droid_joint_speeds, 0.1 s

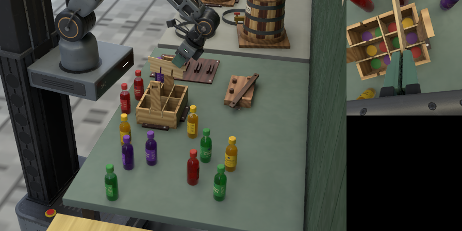R joints -6 32 98 3 82 3, 433 47 187, -54 -1 -84, -3 100 0, 2. Torso joints 529. Base. Camera 1018 -1358 993, -33 76 -56, 92 39 -1

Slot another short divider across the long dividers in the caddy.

[-0.07, 0.25, 0.02, -0.19, -0.25, -0.25, 1.00, 0.000, 0.000, 0.000, 0.00]
